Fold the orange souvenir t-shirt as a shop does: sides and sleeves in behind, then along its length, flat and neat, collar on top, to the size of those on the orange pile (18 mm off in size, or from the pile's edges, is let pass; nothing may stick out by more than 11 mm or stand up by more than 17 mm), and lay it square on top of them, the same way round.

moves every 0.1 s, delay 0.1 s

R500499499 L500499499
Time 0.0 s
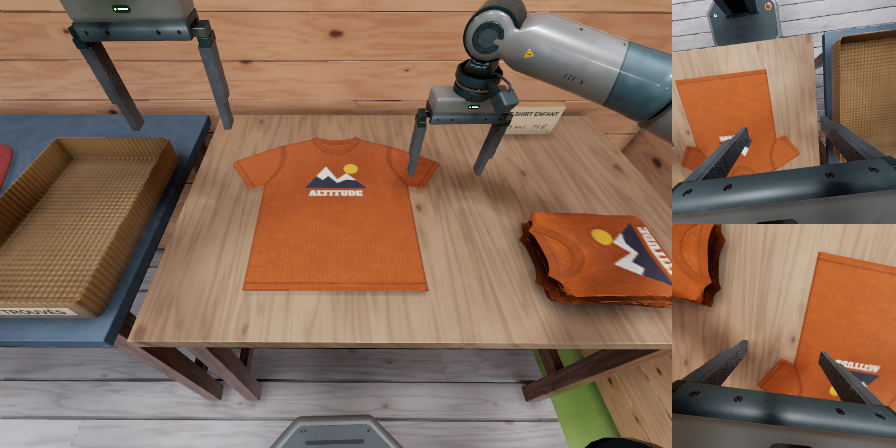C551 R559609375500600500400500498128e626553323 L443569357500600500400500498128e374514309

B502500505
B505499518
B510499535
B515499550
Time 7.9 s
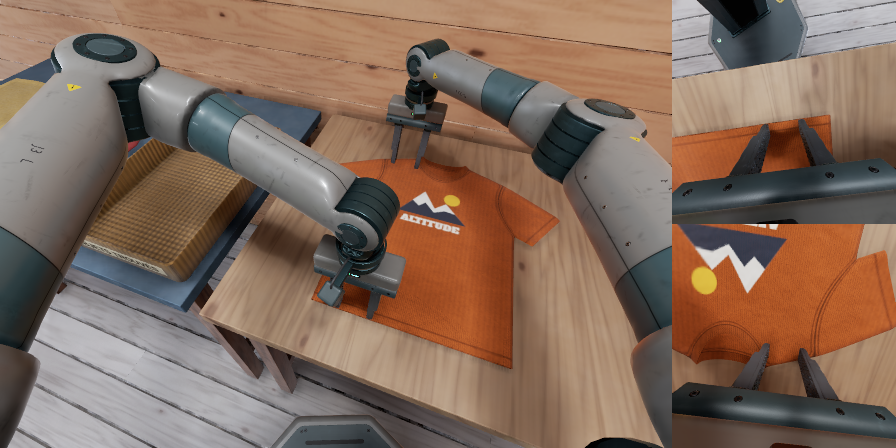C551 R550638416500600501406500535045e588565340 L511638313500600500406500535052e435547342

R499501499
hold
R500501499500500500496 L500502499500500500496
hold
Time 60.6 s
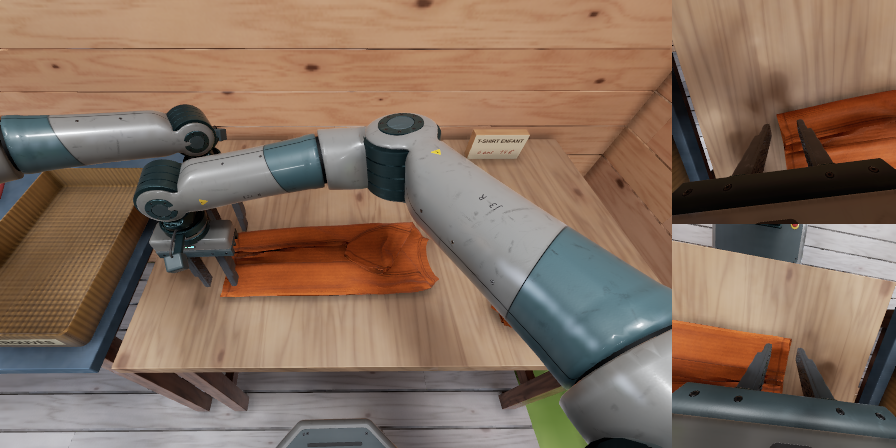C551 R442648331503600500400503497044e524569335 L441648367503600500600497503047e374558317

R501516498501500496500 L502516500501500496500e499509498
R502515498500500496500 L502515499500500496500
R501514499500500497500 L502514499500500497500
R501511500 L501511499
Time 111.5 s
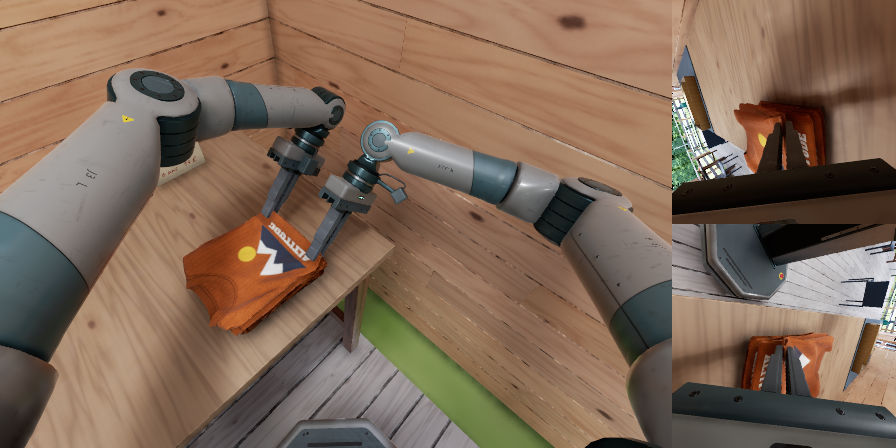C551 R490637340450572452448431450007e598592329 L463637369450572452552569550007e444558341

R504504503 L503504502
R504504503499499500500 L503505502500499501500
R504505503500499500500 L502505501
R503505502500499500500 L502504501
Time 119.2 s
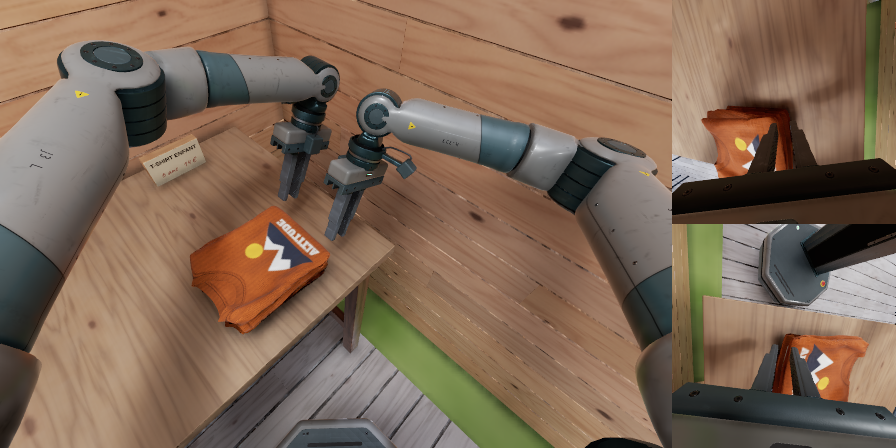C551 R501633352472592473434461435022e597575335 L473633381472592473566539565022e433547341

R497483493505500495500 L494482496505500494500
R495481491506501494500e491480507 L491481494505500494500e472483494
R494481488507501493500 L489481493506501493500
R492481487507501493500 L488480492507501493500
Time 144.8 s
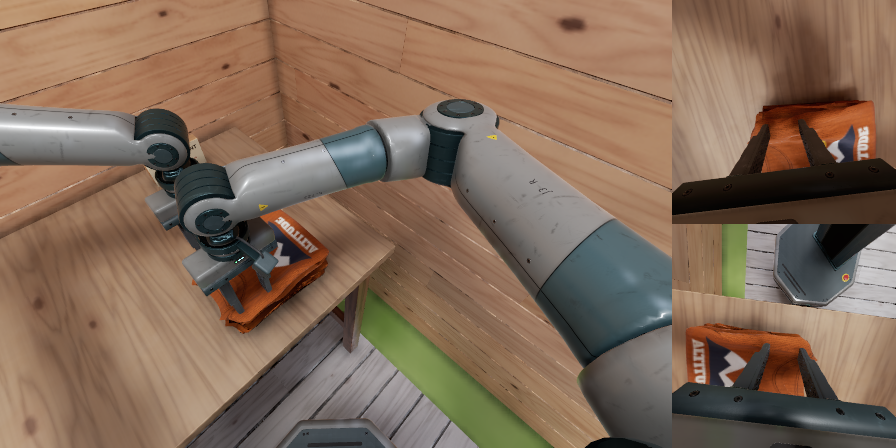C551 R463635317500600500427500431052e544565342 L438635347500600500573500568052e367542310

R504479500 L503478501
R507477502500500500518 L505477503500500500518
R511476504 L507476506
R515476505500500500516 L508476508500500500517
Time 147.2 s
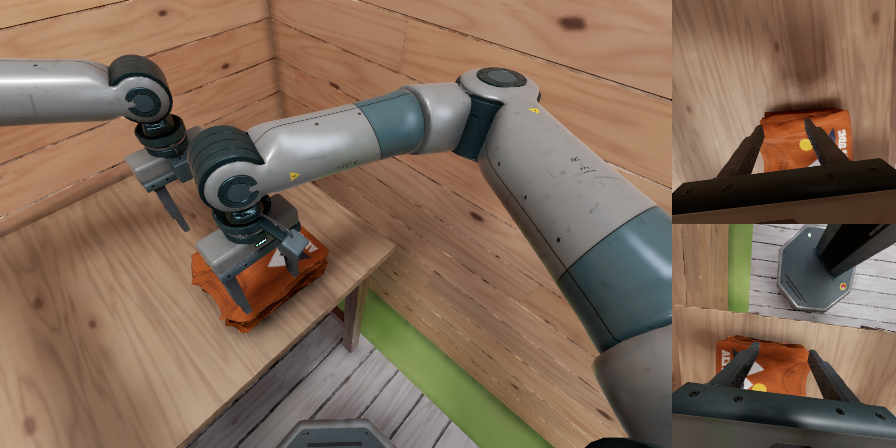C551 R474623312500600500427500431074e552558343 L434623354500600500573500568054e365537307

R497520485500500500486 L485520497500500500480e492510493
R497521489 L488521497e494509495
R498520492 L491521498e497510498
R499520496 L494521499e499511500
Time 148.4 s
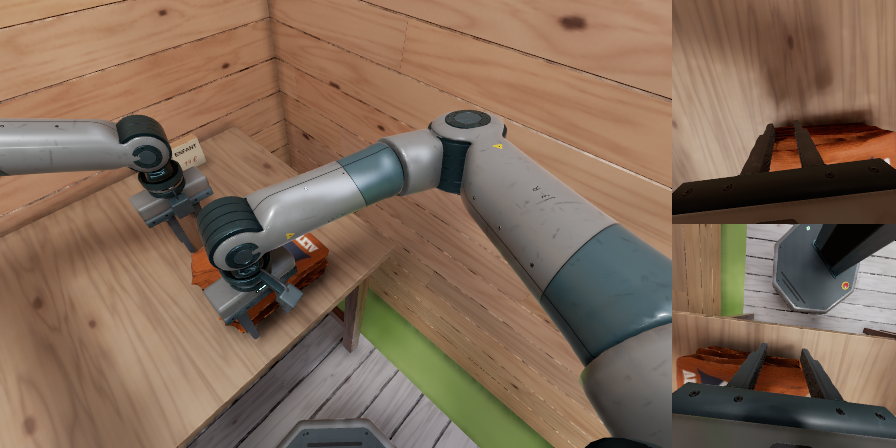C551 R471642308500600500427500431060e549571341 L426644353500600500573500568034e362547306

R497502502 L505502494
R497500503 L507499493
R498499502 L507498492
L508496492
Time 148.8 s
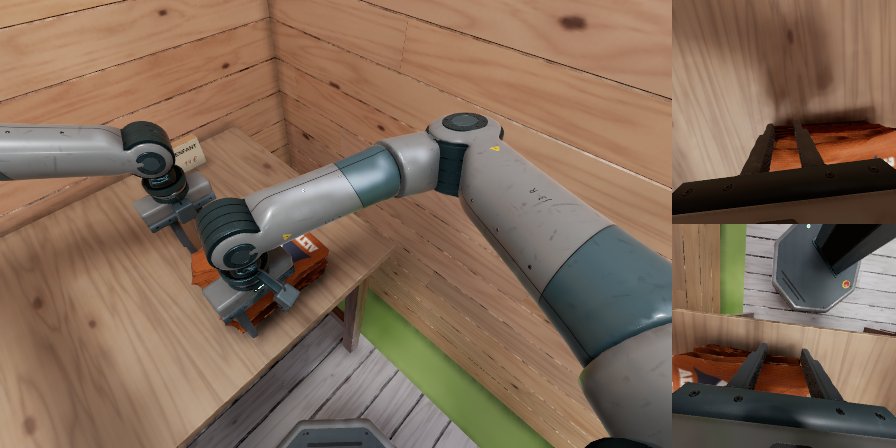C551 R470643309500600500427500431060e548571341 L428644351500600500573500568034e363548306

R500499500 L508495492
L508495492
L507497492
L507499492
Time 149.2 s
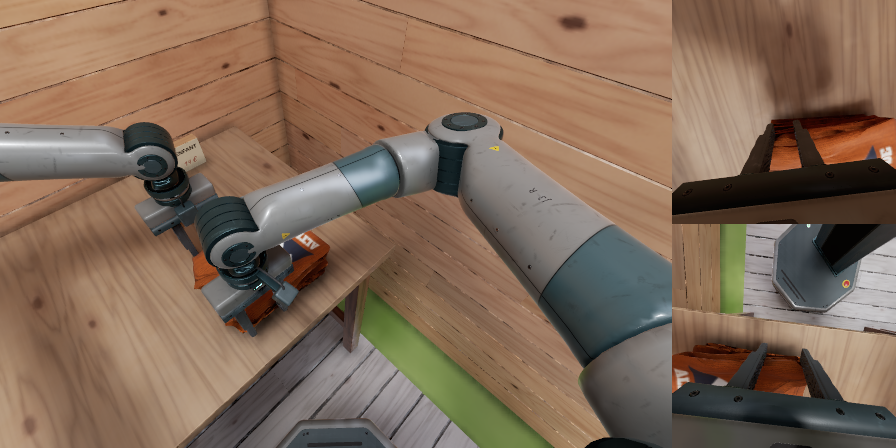C551 R470643309500600500427500431060e548571341 L430643349500600500573500568034e363547306

L507499492
L508499492
L508499492e504499504
Le504497504
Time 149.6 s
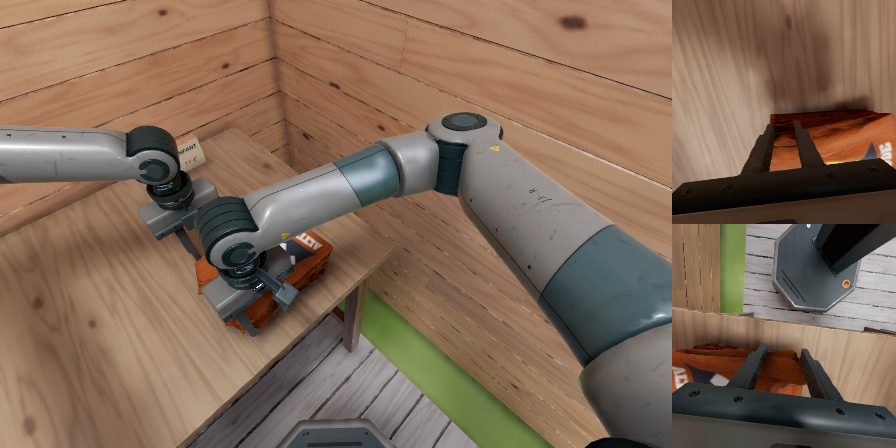C551 R470643309500600500427500431060e548571341 L433643346500600500573500568034e363547307

L502499498
R503499498 L496498504
R505499497 L491498511
R513498500 L491498520
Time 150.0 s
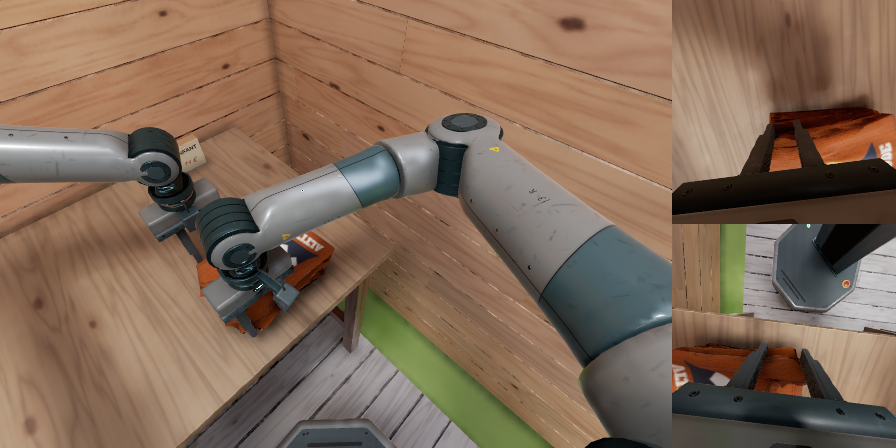C551 R470643309500600500427500431060e549571341 L432643348500600500573500568034e363547307

R521498506 L496500527
R529499517 L508502530
R533500525 L518502530
R529500528 L525502525
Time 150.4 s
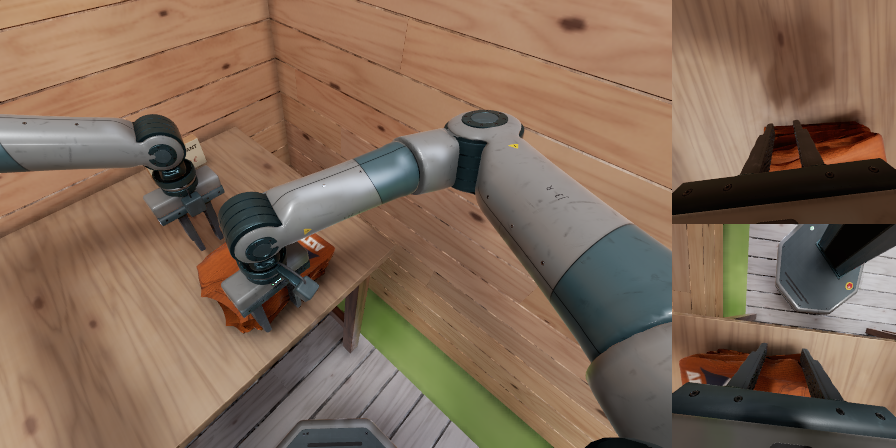C551 R479643314500600500427500431060e559570342 L433644358500600500573500568034e368548312

R522500526 L525502519
R510499518 L519501509
R502499511 L511499500
R497499505 L507497495
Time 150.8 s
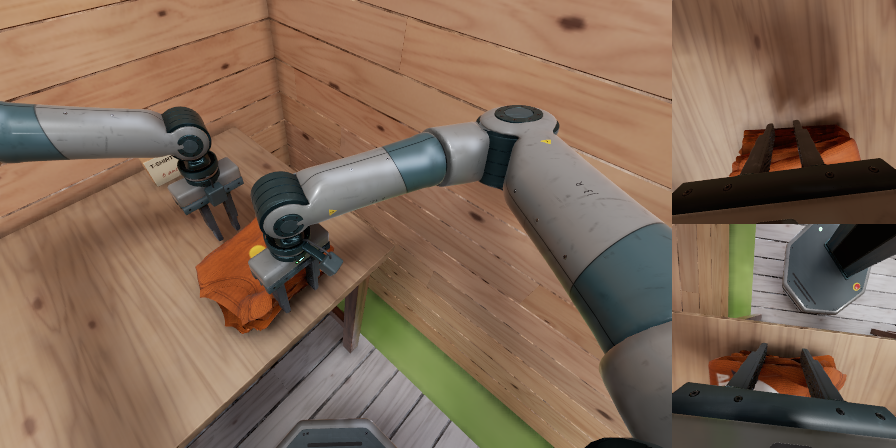C551 R484643322500600500427500431060e566569342 L440645363500600500573500568034e374549317

R497499502 L505496493
R499499501 L506495494
L506496494
L507497494e504496503
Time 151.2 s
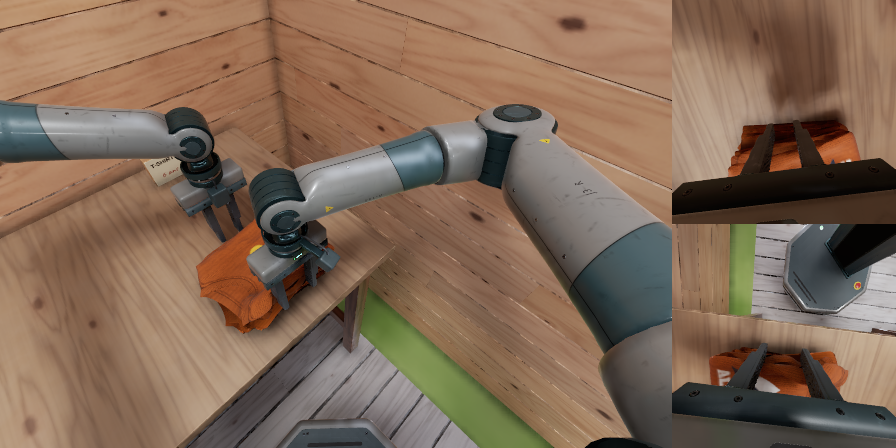C551 R483643323500600500427500431060e565569342 L442644361500600500573500568034e374548317

L506498494
L506498493
L506499493
L506499493
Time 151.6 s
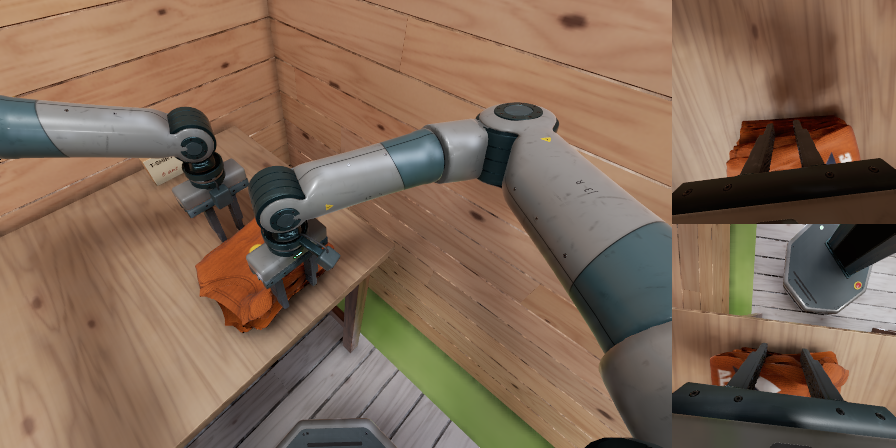C551 R483643323500600500427500431060e565568342 L444643359500600500573500568034e375546318

L506499494
hold
L502499498
R503499497 L497499503
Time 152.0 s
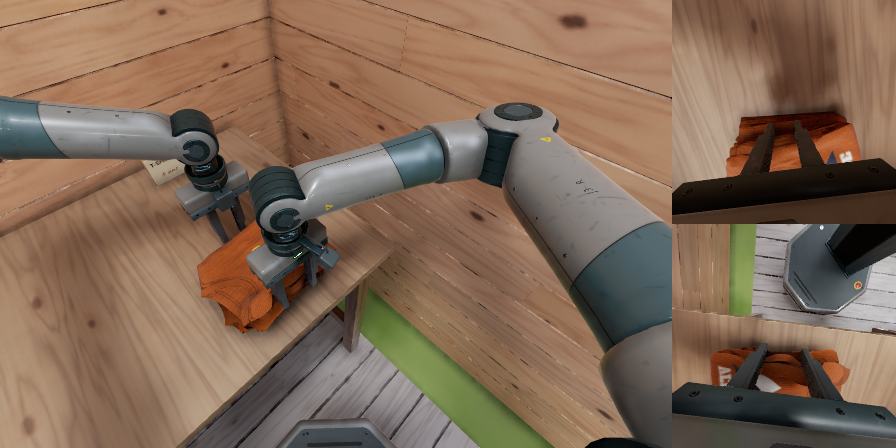C551 R483643323500600500427500431060e565568342 L445643358500600500573500568034e375546318

R505498494 L492497508
R507496492 L487495513
R508493491500500500509 L486492514500500500511
R507489492 L490489510
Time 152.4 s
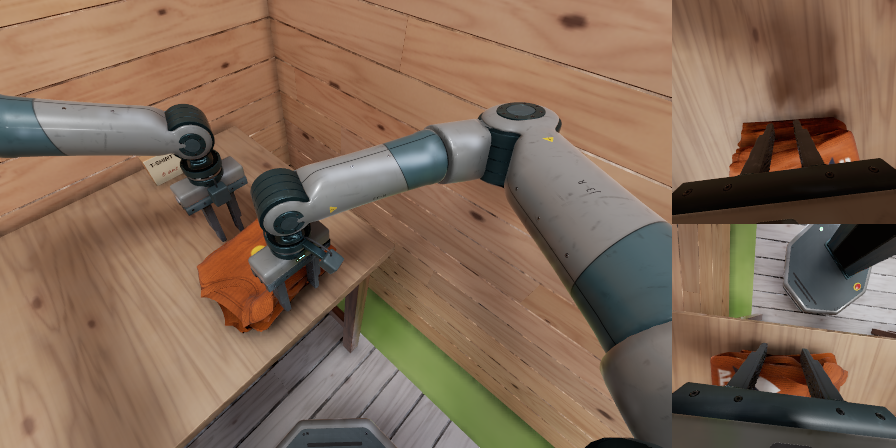C551 R485642321500600500427500431069e567568342 L441642362500600500573500568044e374546317

R504485494500500500513 L496484506500500500515
R502481496 L500480502
R501477497500500500513 L502476501501499501517
R500474497 L502474500
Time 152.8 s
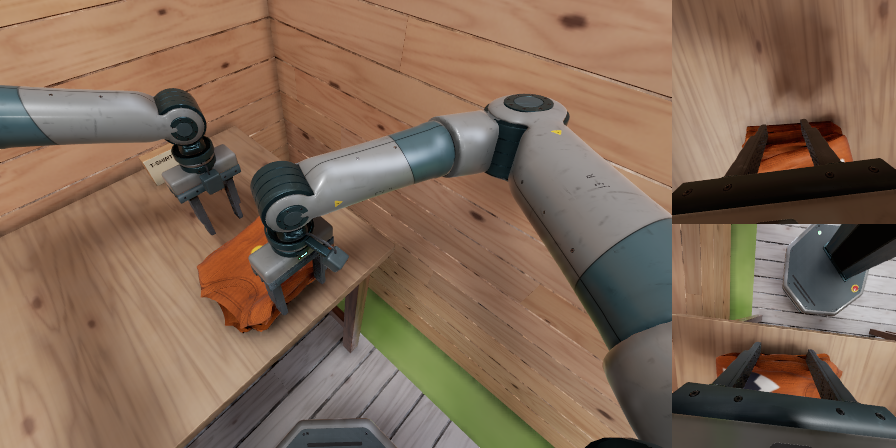C551 R486635319500600500427500431095e567564343 L439635363500600500573500569076e373543316

R498472497500500500510 L502472499500500500516
R496471499 L503471496e501483499
R493471500500500500510 L504471494500500500515e501484499
R491471503 L507470491e503484500
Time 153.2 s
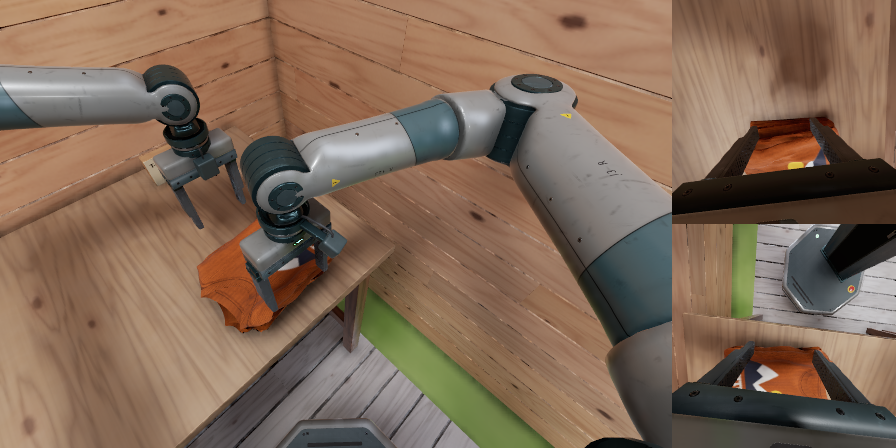C551 R484626319500600500427500431115e565557344 L440626363500600500573500569107e373538315

R489473504500500500508 L509472489500500500512
R488475506 L511474487
R487477507500500500505 L511477487500500500509
R488480506 L510481487
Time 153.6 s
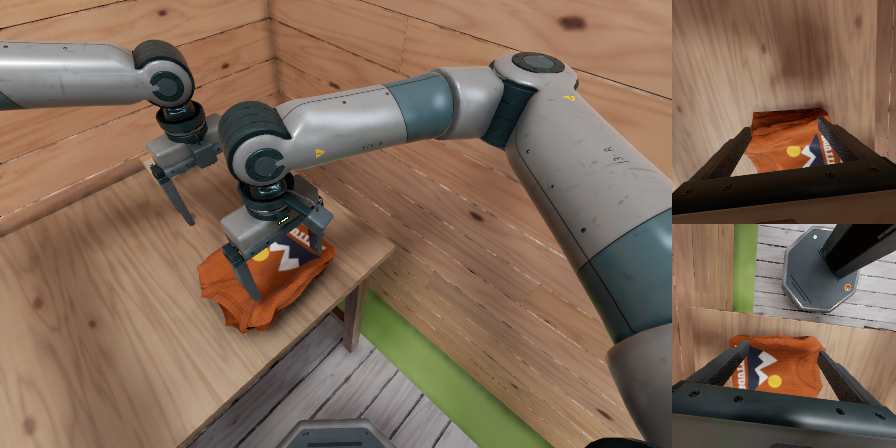C551 R480616321500600500427500431128e561551344 L443616359500600501573500569128e373533314

R490484505 L508484489
R494490503 L506489492
hold
hold
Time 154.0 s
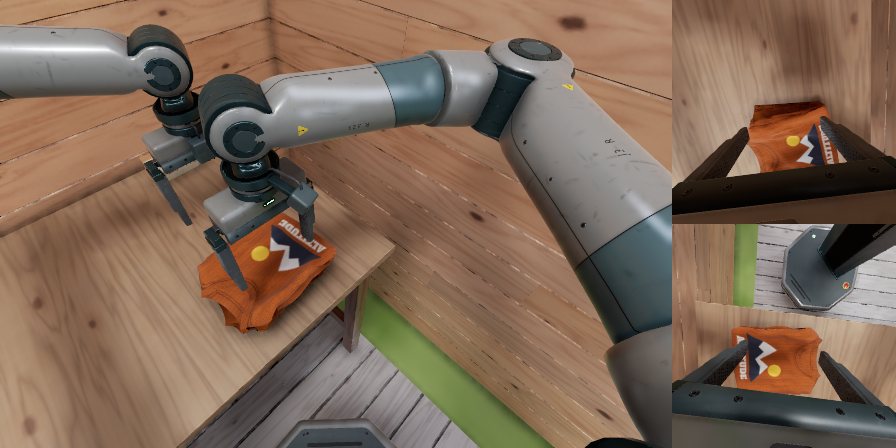C551 R477612323500600500427500431128e559549344 L445612356500600501573500569128e373531314

R501499499
hold
R501500498500500500492 L500500499500500500492
R502503494 L497503498
R503507488500500500488 L493506497500500500482
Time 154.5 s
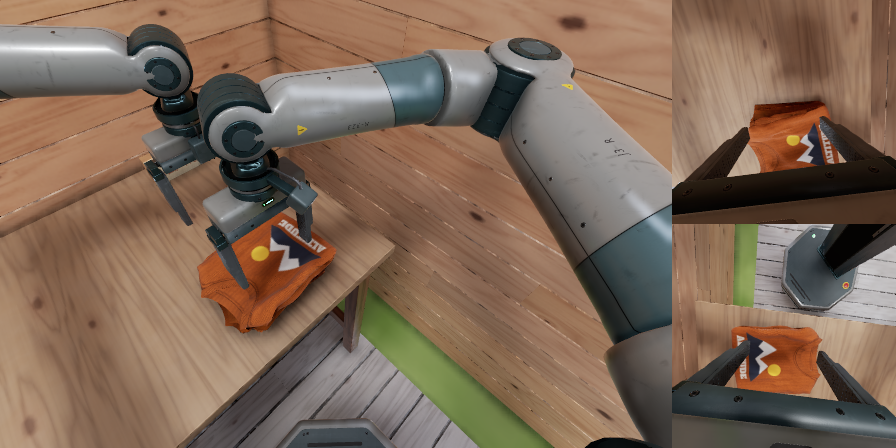C551 R477613322500600500427500431120e559549344 L445613356500600500573500569120e373531314

R503510484 L489510497
R503512481500500500486 L487511497500500500486
R503513479 L485513496
R504515478500500500484 L485514496500500500484e491508493
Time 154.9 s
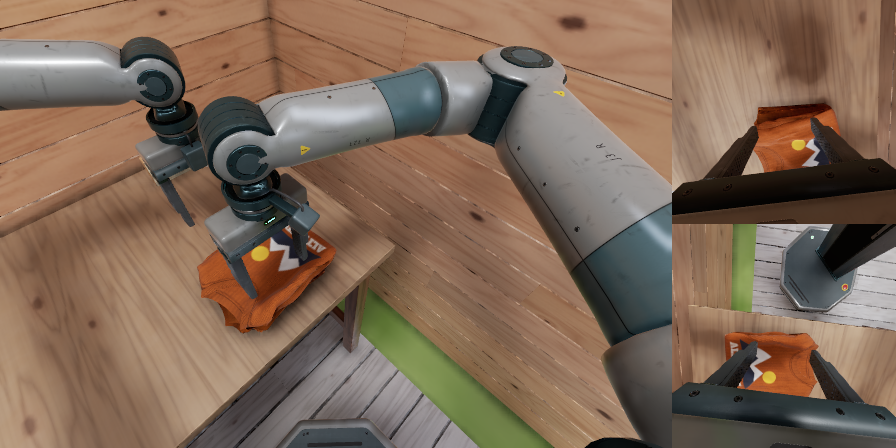C551 R478618315500600500427500431081e557552344 L440618355500600500573500569081e369534311

R505517478 L485516495e492506493
R505518479500500500483 L485516496500500501484e491509493
R505519480 L486517495e491510493
R504520483500500501483 L487518496500500500482
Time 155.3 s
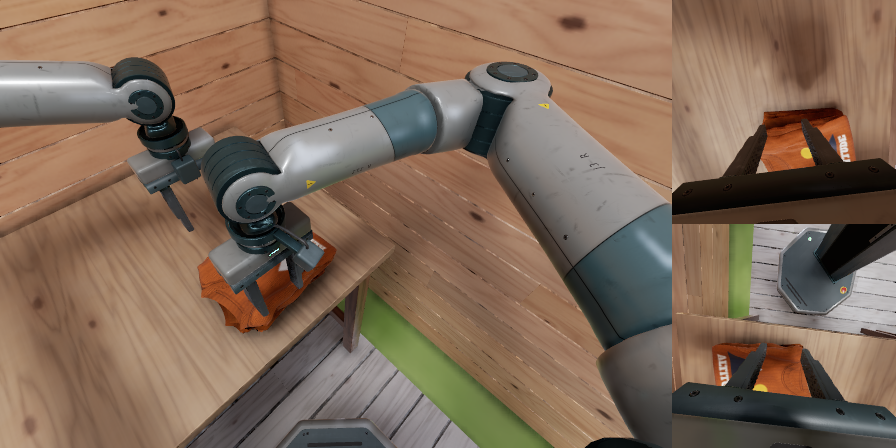C551 R479624309500600500427500431062e556556344 L434623354500600500573500569063e366537308

R502521485 L489518496
R502521489500500500495 L491519496500500500490
R502520493 L493518497
R502520497 L496518497
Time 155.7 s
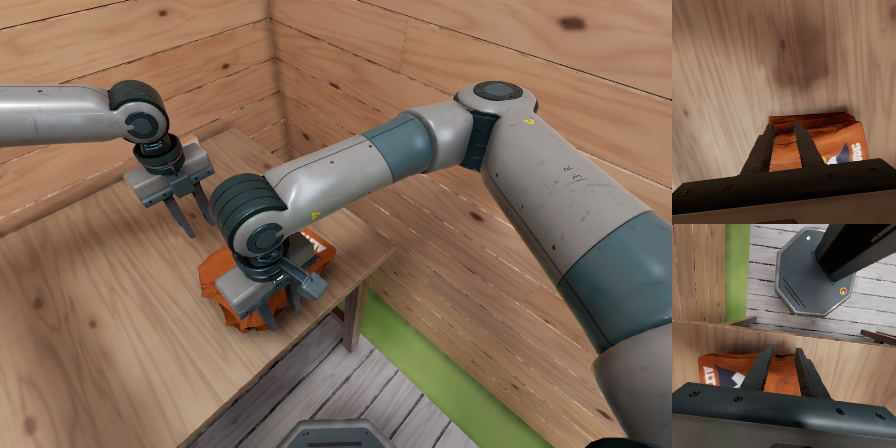C551 R480632305500600500427500431040e555562343 L431631353500600500573500569035e363541306

R501520499 L498517497
R501520499 L499516497
R501519499 L500515497
R501518499 L500514497
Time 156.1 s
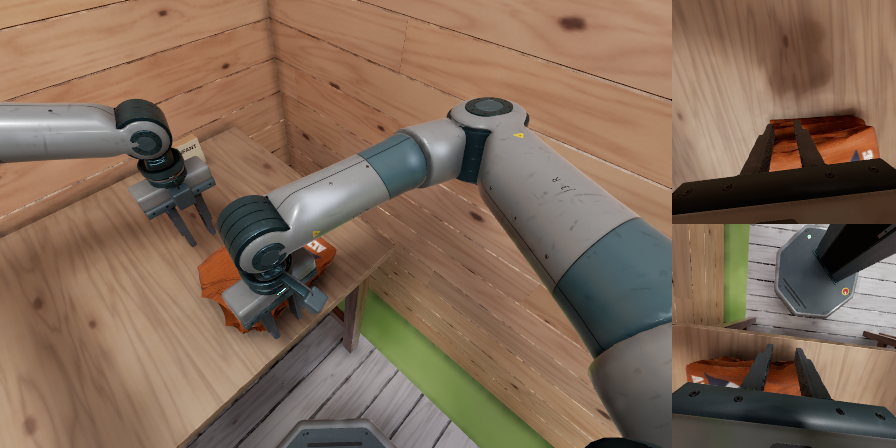C551 R480640305500600500427500431040e555567342 L430637352500600500573500569035e363545306

R501516499 L501513498
R501515499 L501512498
R501512499 L501510498
R501511499 L501508498e504502504
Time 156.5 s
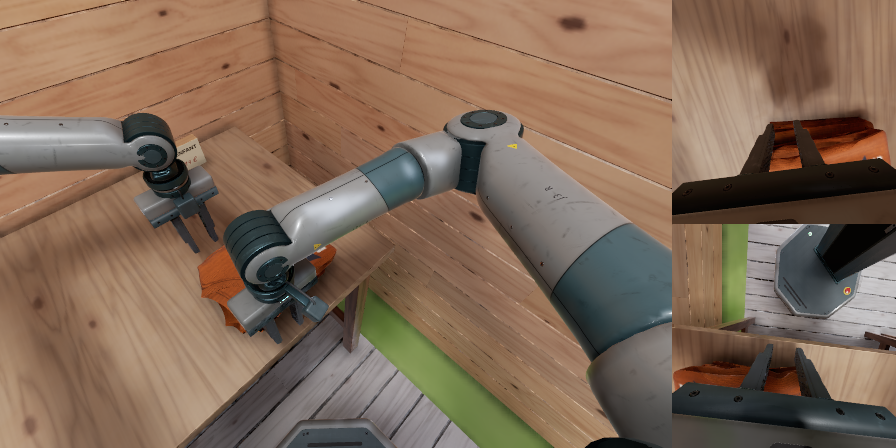C551 R480645305500600500427500431040e555571342 L430642352500600500573500569035e363547307

R499506500
R497502502 L502501499
R495500502
R495499502 L501499499
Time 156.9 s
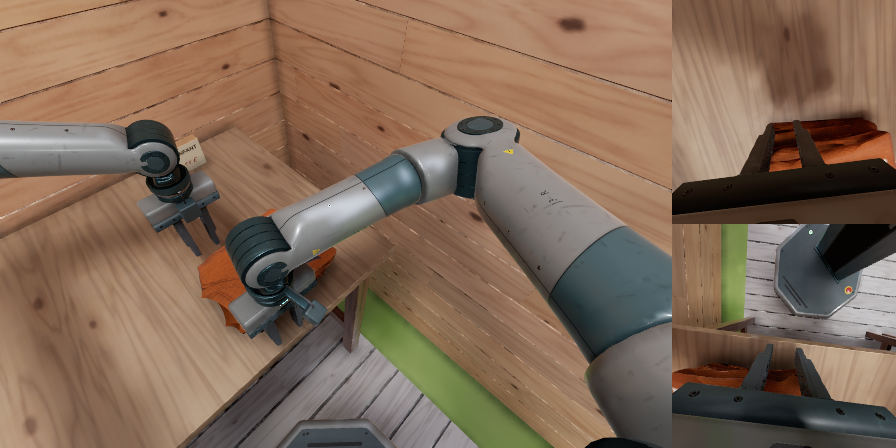C551 R479648305500600500427500431040e555573341 L430644352500600500573500569035e364547307

R495498502
R495498503
R495497503
R495496502
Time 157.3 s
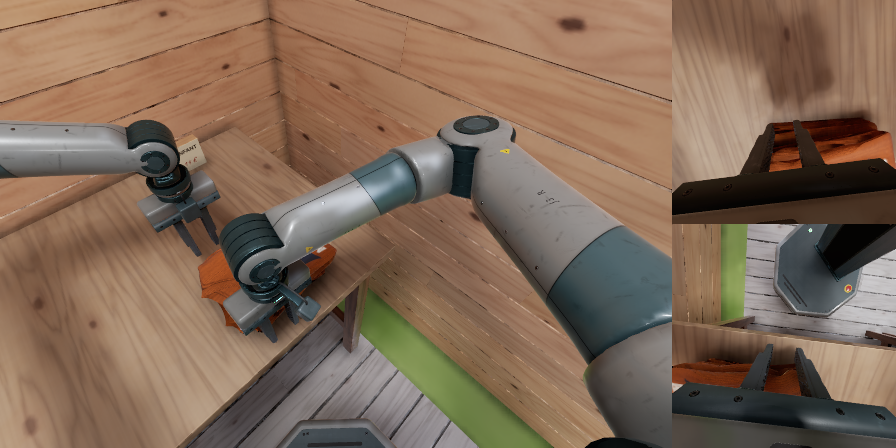C551 R476647307500600500427500431040e553572341 L430644352500600500573500569035e364547307

R495495502
R495495502
R496495502
R496495502
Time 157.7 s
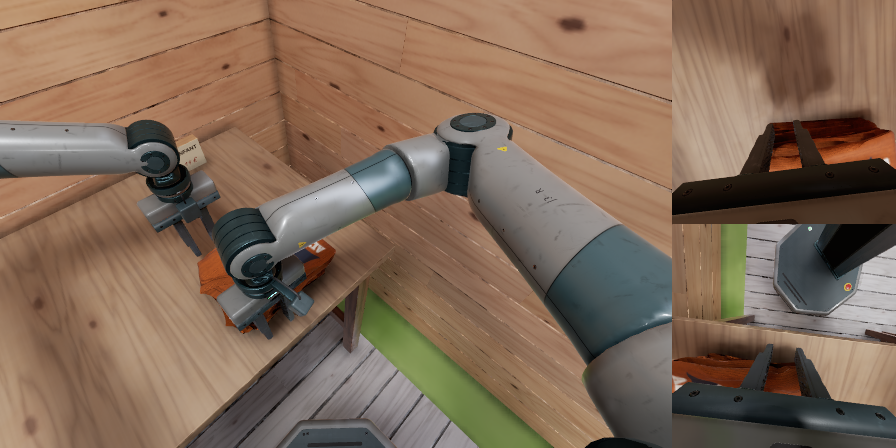C551 R474646308500600500427500431040e552571341 L430644352500600500573500569035e364547307

R496495503
R495495503
R495496503
R495496502
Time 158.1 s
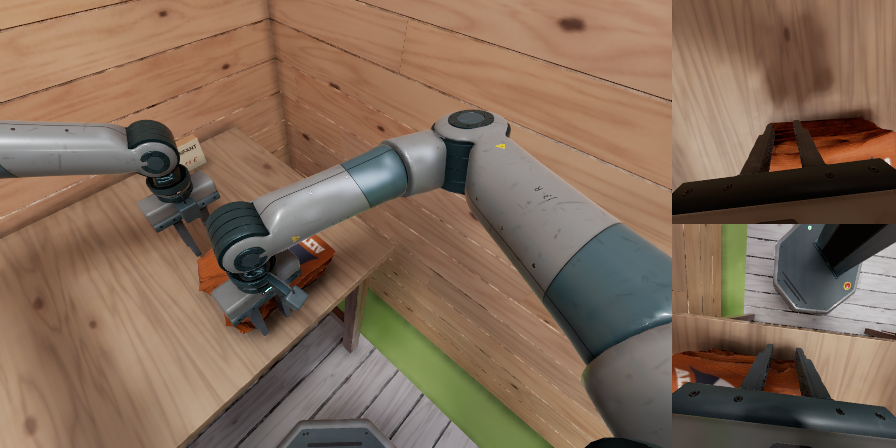C551 R472644309500600500427500431040e550570342 L430644352500600500573500569035e364547307

R495497502
R495498502
R495499503
R495500502
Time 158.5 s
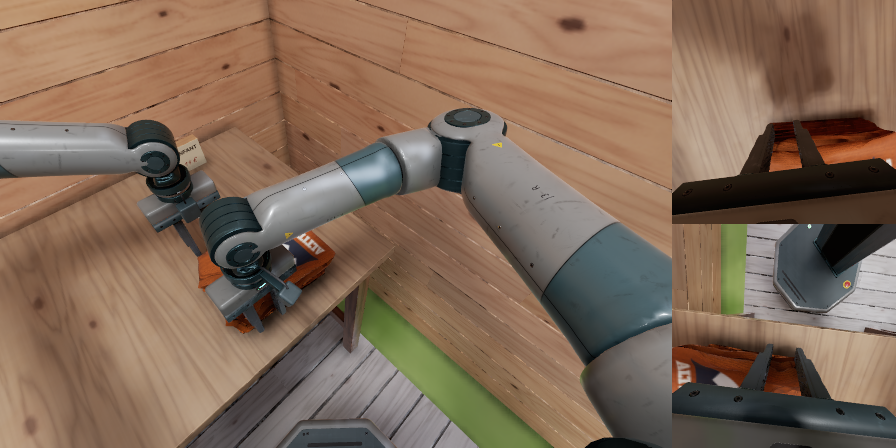C551 R470644310500600500427500431040e549570341 L430644352500600500573500569035e364547307

R497500501
hold
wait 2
R503499497 L500499500
R505499495 L499498501
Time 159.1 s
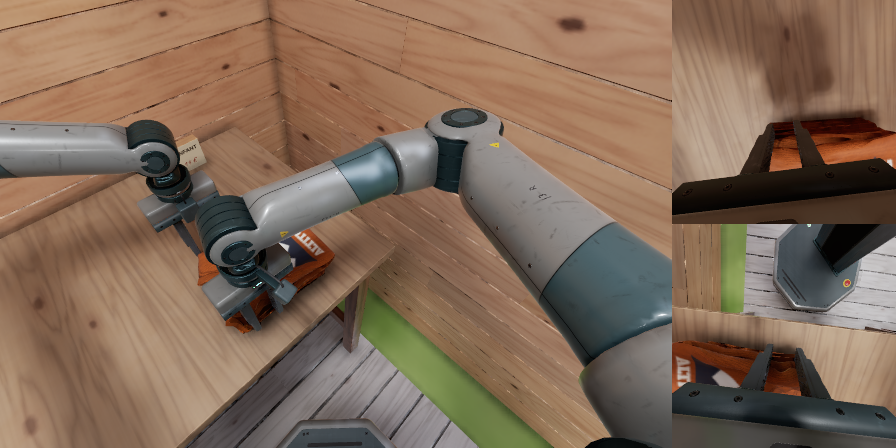C551 R469644311500600500427500432040e548570341 L430644352500600500573500569035e364547307

R507498492 L498497502
R508497491 L498495502
R507496492 L498493502
R506495494500500500512 L499491502500500500514
